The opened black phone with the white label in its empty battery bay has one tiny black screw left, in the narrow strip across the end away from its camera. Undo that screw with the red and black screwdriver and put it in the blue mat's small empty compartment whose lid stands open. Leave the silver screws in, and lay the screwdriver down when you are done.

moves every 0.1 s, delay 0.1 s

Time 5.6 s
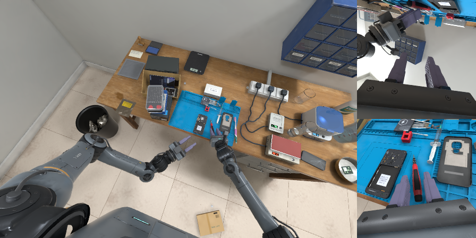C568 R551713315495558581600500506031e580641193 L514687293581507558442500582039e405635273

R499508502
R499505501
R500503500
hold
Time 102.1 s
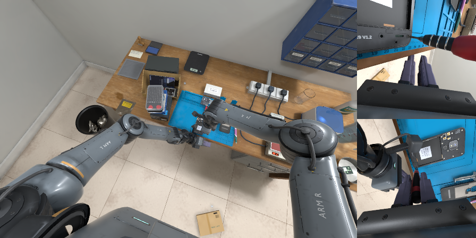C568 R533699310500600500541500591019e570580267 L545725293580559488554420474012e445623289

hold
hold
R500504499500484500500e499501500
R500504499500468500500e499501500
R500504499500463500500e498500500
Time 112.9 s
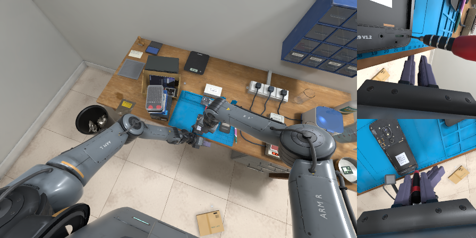C568 R533699310500600500585500447019e572585266 L545725293580559488554420474012e445623289

R500504498500484500500
R500504499500468500500
R500504499500463500500
R500504499501462500500
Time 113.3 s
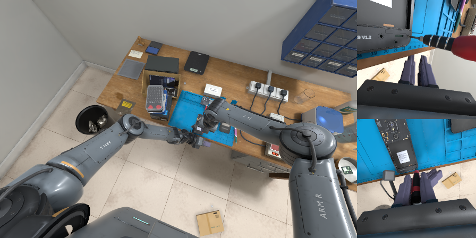C568 R533699310500600500595500468019e571583266 L545725293580559488554420474012e445623289

R500504499501462500500e497497502
R500504499500465500500e498503501
R500504499500478499500e498503500
hold
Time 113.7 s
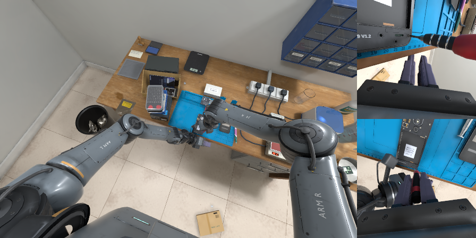C568 R533698311500600500597501523019e570580267 L545725293580559488554420474012e445623290

hold
hold
hold
hold
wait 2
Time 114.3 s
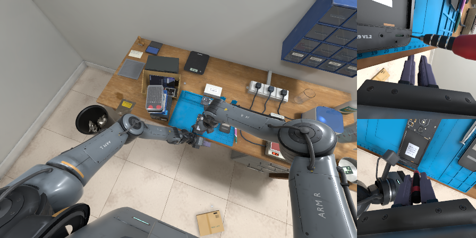C568 R533698311500600500596500529019e570580268 L545725293580559488555420474012e445623289

hold
hold
R500504499500484500500e500503499
R500504499500468500500e500501499
R500504499500463500500e500502499
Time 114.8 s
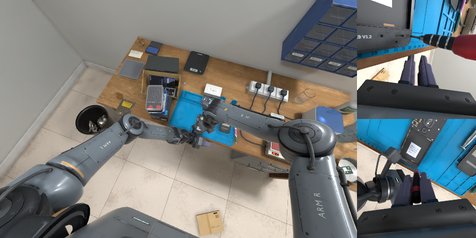C568 R533699311500600500590500544019e570580268 L545725293580559488555420474012e445623289

R500504499500462500500e499503500
R500504499500462500500e500503499
R500504499501465500500
R500504498501478500500
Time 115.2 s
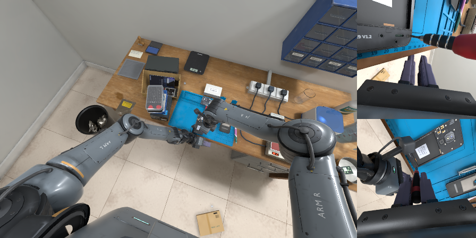C568 R533698311500600500552500585019e569580268 L545725293580559488555420474012e445623289

R500504499
R500504499500498500500
hold
hold
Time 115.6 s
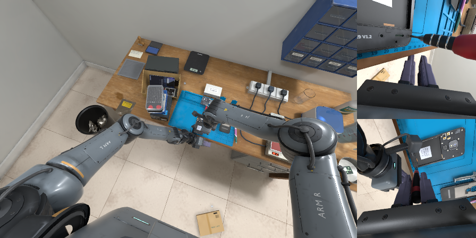C568 R533698311500600500540500591019e569579268 L545725293580559488555420474012e445623289

R500504499500484500500e500504499
R500504499500468500500e501507499
R500504499500463500500e499504500
R500504499500463500500e499503500
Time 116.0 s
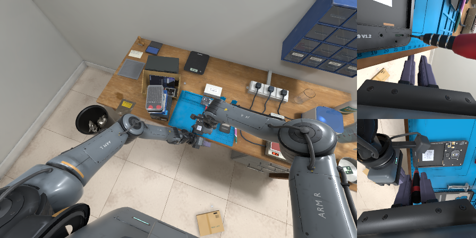C568 R533698311500600500511500599019e570580268 L545725293580559488554420474012e445623289

R500504499501462500500e498500501
R500504498501462500500e495495503
R500504499500462500500e492493504
R500504499500465499500
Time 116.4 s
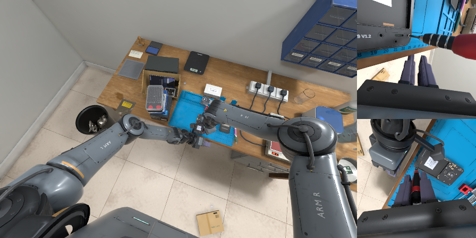C568 R533699310499600500456500590019e569579268 L545726293580559488554420474012e445623289

R500504499500478499500
hold
hold
hold
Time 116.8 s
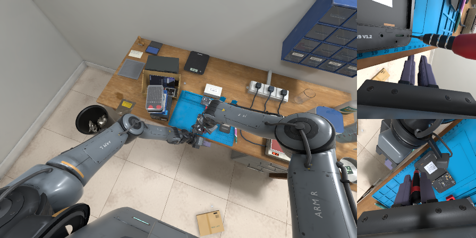C568 R533698311500600499434501575019e566576269 L545725293580559488555420474012e445623290

hold
hold
hold
R500503499
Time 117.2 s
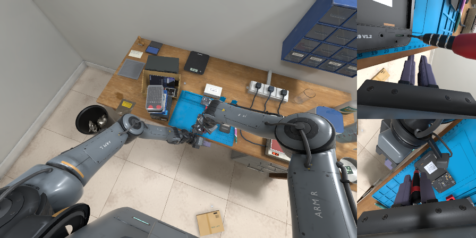C568 R533698311500600499434500575019e566576269 L545725293580559488555420474012e445623289

hold
R500502499
R500501500
R500500500
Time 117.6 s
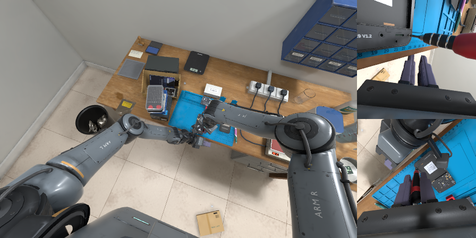C568 R533698311500600500434500575019e566576270 L545725293580559488555420474012e445623289

R500499500
R500497500
R500495500
R500493500
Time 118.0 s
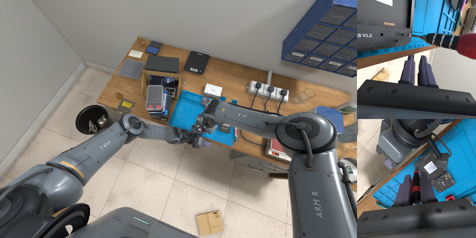C568 R533697311500600500434500575019e566575270 L545725293580559488555420474012e445623290

R500493500
hold
R500499500
hold
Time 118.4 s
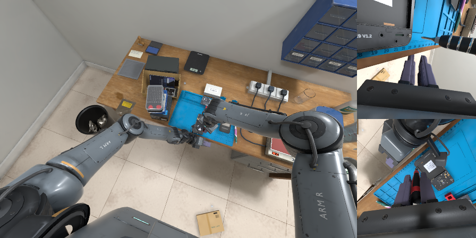C568 R533695311500600500434500575019e567573270 L545725293580559488555420474012e445623290

hold
hold
hold
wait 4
R502499500500506500500 L495497498
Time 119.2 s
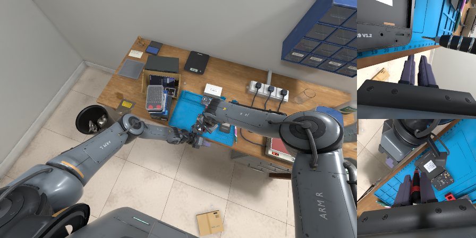C568 R533695311500600500434500575019e567573270 L545725293580559488555420474012e445623290

R504499500500513500500 L490493496
R505499500500520501500 L486490496e478494510
R507498500502525501500 L484487495e473495510
R508498501508527502500 L484485496499498501500e473492511
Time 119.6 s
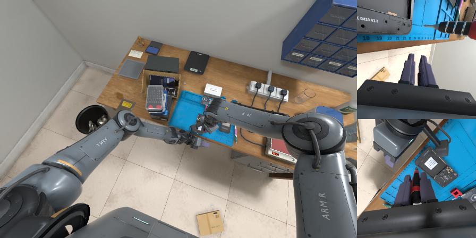C568 R534695311500600500449500586019e569574269 L541722291580559488555420474012e439621293

R507499502514527503500e534510483 L485484497498495501500e476491510
R508499503518526504500e539516478 L485485497496493501500e477491508
R508499504519526506500 L484485497495492501500
R507499505519526509500 L485484498495491501500
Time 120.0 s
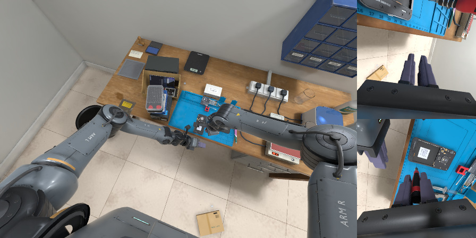C568 R538695311499598519488481597019e583579262 L534716290580560491557420481012e428618297

R507498505519525510500 L485483499495490501500
R508499504519524512500 L485484498495490501500
R507499504519523514500 L485484498495491501500
R507499503518522516500 L486483499495491501500
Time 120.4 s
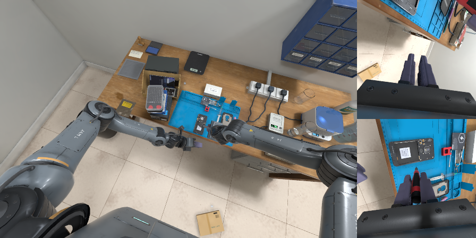C568 R541694313497588547530456585019e596585251 L527709289579561499561421495012e417614299

R507498503518521517500 L485483499495491501500
R507499503519520519500e513525472 L485484499495491501500
R507499503519519520500e508531471 L485484499495491501500
R508499502519517521500 L487486498496492501500
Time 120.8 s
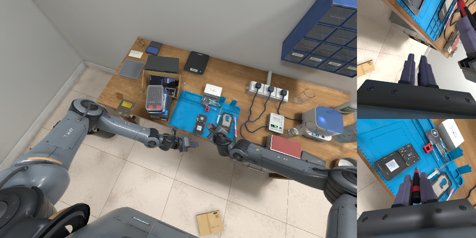C568 R544693315495571570567450555019e604595239 L520701288578562505562422510012e407611299

R507499503519515523500e496534477 L489488499497493501500
R507499503519514524500e492538475 L491491500497494501500
R507499502519512524500 L493493499498496501500
R507499501518509523500 Le499496502
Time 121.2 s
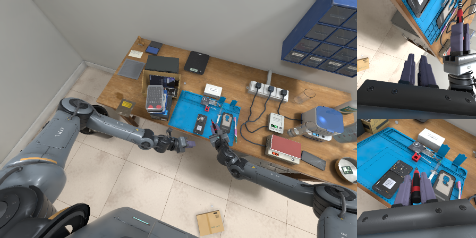C568 R548693316495548588592468523019e603609228 L515695288576564510561424521012e401609299

R505498501516507520500
R504499501512505516500 L501500501
R502500500508503512500
R501500500504501506500
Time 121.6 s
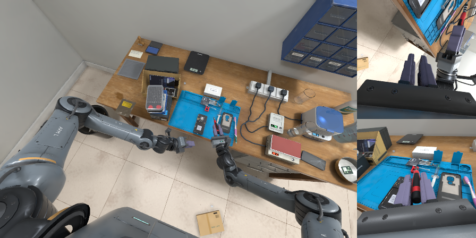C568 R550692316494525597600495507019e597620222 L514694288576564511561424523012e400607299

hold
hold
R500500500500500500500
R500501500
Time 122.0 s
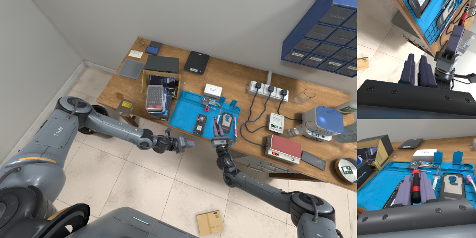C568 R551692316494521598600500506019e596622221 L514694288576564511561424523012e400607299

R500505500e499505501 L500504500e500505500
R500512500e499512501 L500512500e500512500
R500519500e499519500 L500520499e500519499
R499524500e497523500 L500525499e501523499
